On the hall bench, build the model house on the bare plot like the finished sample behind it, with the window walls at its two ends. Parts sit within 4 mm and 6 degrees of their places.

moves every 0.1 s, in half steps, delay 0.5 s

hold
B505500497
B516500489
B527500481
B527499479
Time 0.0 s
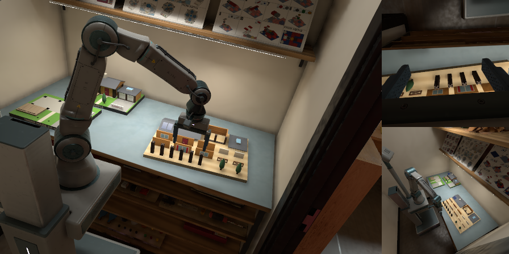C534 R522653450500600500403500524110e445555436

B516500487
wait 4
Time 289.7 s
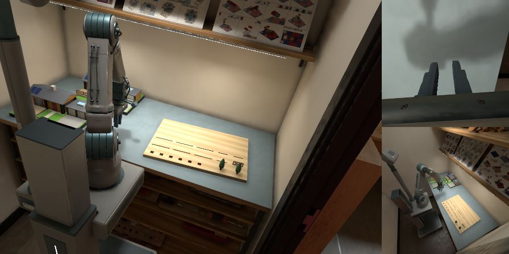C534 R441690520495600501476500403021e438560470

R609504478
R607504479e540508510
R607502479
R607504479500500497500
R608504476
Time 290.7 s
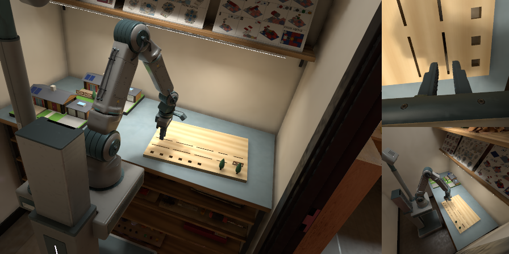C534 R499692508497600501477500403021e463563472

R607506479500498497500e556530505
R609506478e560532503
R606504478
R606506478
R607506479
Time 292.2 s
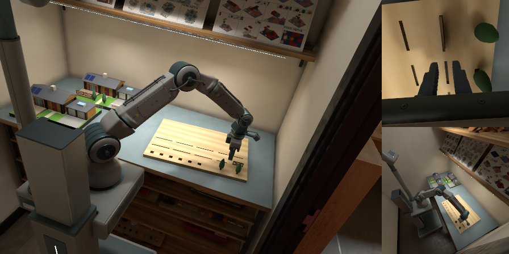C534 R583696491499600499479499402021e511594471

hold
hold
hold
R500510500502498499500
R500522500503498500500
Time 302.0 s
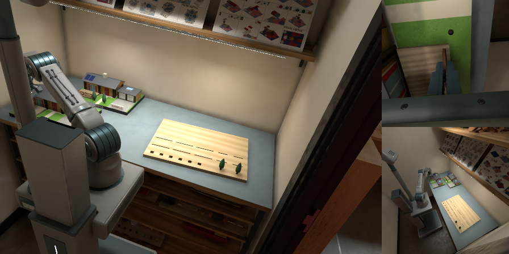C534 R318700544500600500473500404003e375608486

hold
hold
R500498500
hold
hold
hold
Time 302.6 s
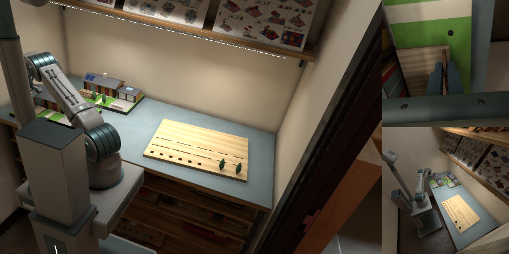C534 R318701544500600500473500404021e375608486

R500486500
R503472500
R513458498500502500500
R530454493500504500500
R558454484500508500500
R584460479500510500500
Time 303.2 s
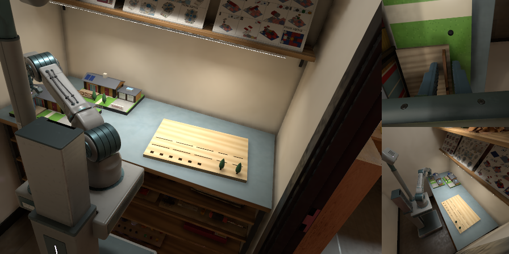C534 R318700544500600500473500404021e375608486

R599466475500510500500
R605474473500512500500e550426467
R605480473499512498500
R605484473499512498500
R606486475499512498500
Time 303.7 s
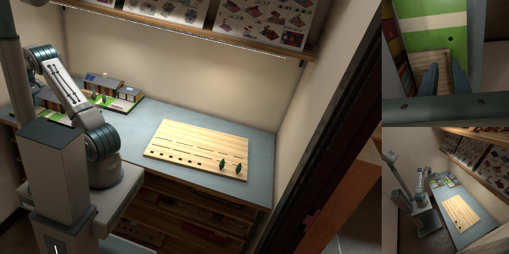C534 R327690542499600501469500405021e383593482

R607488472500512500500
R607490472500512500500
R607492472499512498500
R606492475499514498500
R606492475499514498500
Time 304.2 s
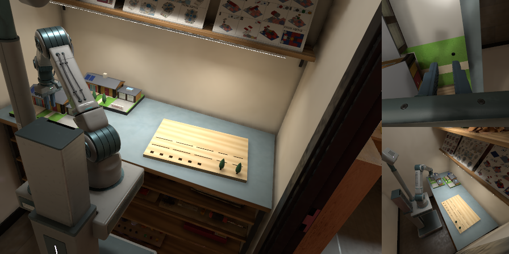C534 R355684534499600501459500409021e397575474

R607492472500512500500e545470473
R607494472500512500500e544474472
R605496473499512498500
R606496475499512498500
R608496474500512497500
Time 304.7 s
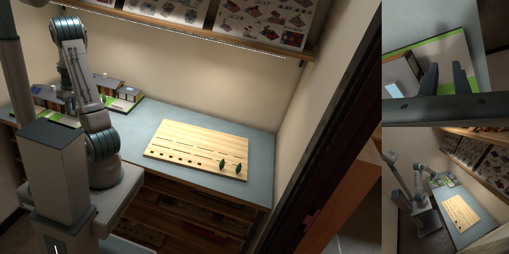C534 R384682527499600501448500415021e413564467

R607496472502512499500
R607496472500512500500
R608498474499512498500
R606498475499512498500
R605498473499512498520
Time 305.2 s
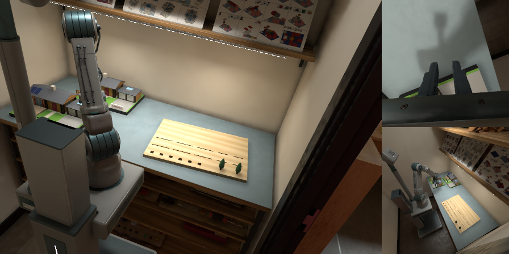C534 R412681520499600500439500421021e425558460

R607498472500512500500
R607500472500512500500
R608500474499512498500
R608500474499514498500
R607500472499514498500e518502511
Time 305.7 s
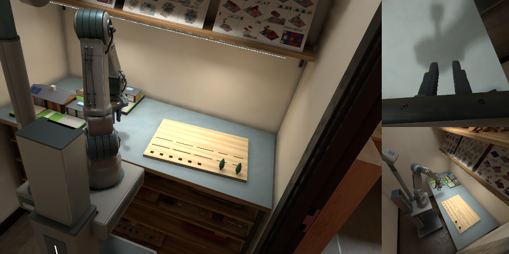C534 R441680512500600501430500428021e437555455

R607500472500512497500e518504517
R607500472500512497500
R607500472500512500500
R607500472500512500500
R606502475499512498500
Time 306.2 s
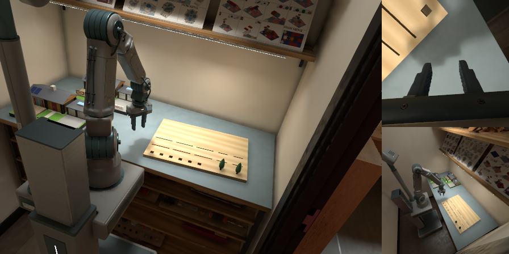C534 R469680505499600500422500437041e444555455

R605502473499512498500
R607502472500512500500e545522539
R607502472500512500500
R607504472499512498500
R607504472499512498500
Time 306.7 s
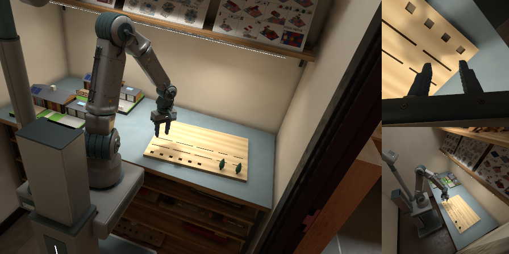C534 R498680497499600501416500446041e452557462

R607504472500512500500
R605506473502512499500
R605506473502512499500e565540523
R601508474500512500500
R595510476499512498500
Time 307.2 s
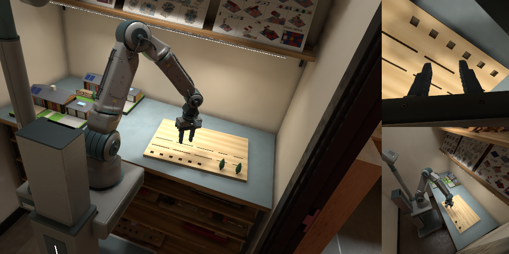C534 R527681490499600500410500456041e467564471

R582512479500510497500
R564512482502508499500
R542512489
R524514495500502500500
R509510498
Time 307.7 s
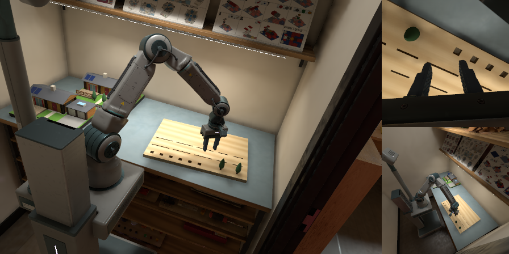C534 R555682483499600500406499467041e485575476

R504506499
hold
hold
hold
hold
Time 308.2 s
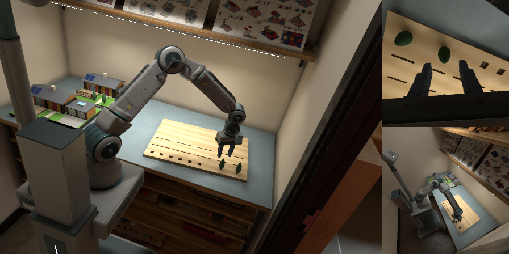C534 R568686479499600501404500472041e494581476

hold
R497510500
R497524500
R498540501
R498550501
R497550500
R497544500e512522513
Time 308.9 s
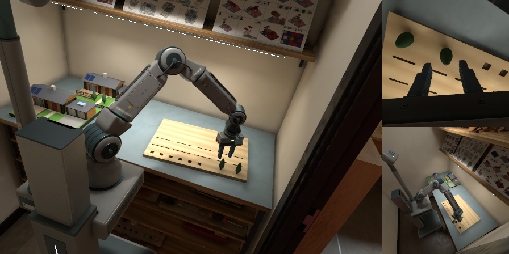C534 R568686479500600501404500472041e494581476

R498534501
R500524500
R502512499
R500506500
hold
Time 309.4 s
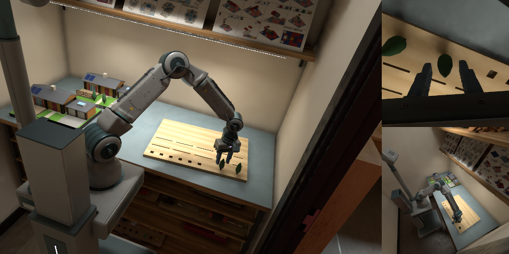C534 R567698479500600501404500472041e499587479

hold
R502498499500500500460
hold
R500500500
hold
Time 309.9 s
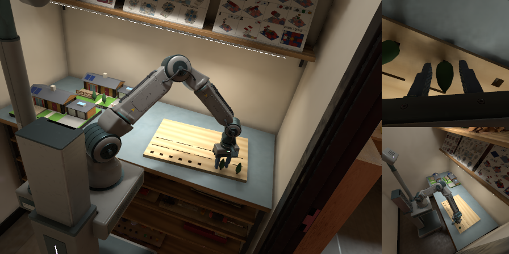C534 R567702479500600501404500472041e500589479

hold
hold
hold
hold
hold
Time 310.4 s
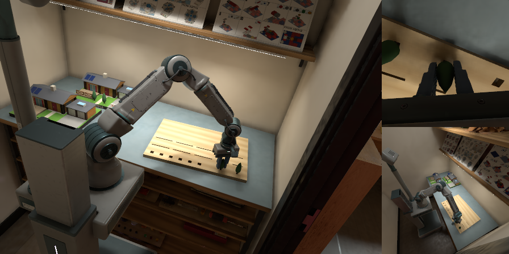C534 R567702479500600501404500472024e500589479

R498502501
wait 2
R498492501
R497482500
R493470500
R485466504
R458466511
R433470518
R411474522497502500500
R401480522e422456506
R395486524e422458503
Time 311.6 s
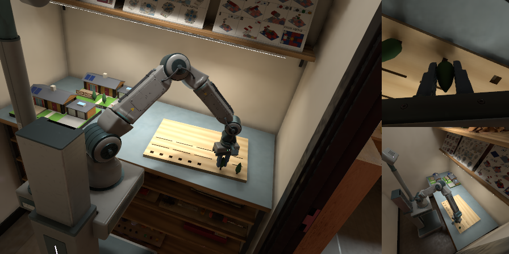C534 R566698479500600501404500472024e497585479

R395488524
R396490526497502500500
R396492526
R396492526
R395494524
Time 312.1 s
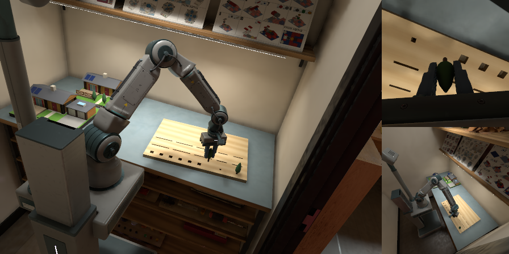C534 R545691485500600500404500472024e479573479

R395494524e432478483
R396496526499502498500e432480483
R395496527e439482479
R396496526498500501500e444484475
R395496524
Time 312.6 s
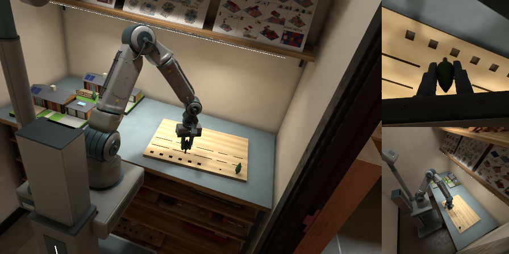C534 R517689491501600499404500473024e460564475

R394498525498502501500
R395498527
R395498527
R394498525
R395498524
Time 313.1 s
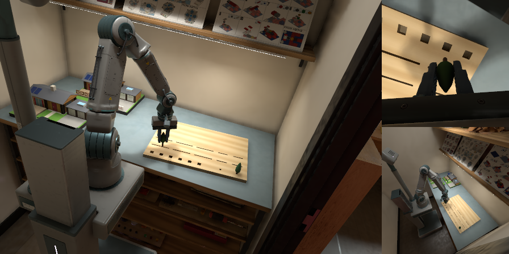C534 R489688498501600497403500474024e443560469

R396500526498502501500e453502491
R395500527e449506496
R394500525
R395500524500500500500
R396500526
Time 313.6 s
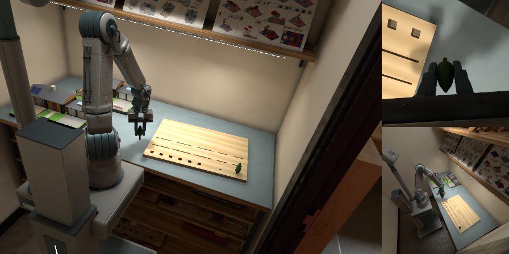C534 R460688505501600497403500475024e432558463

R394500525498502501500
R394500525
R395502524e446520501
R395502524
R395502524498500501500
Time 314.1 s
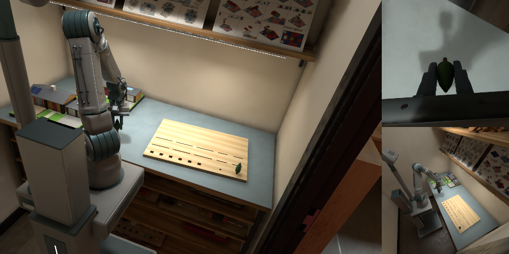C534 R432688512502600495403501476024e418560462

R396502526
R396502526498502501500
R394502525
R395502524e444536505
R395504524500500500500
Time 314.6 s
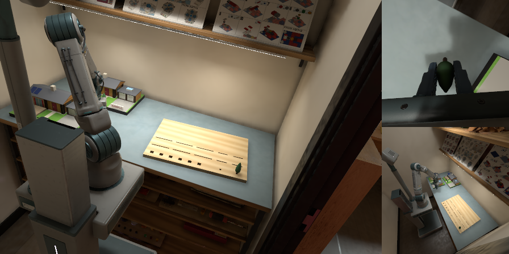C534 R404688518502600494403500477024e404566463

R395504524
R395506524498502501500
R395506524
R395508524
R398508524500500500500e452560516
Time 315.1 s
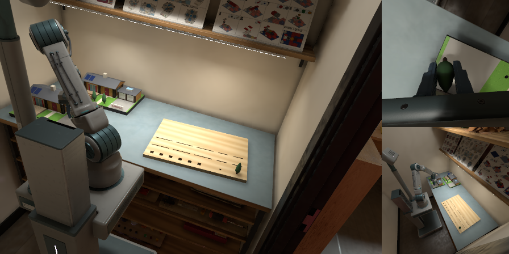C534 R376688525502600493403500478024e390575465

R407510523498500501500e455562517
R419512519
R438514514
R454514509500502500500
R475516506
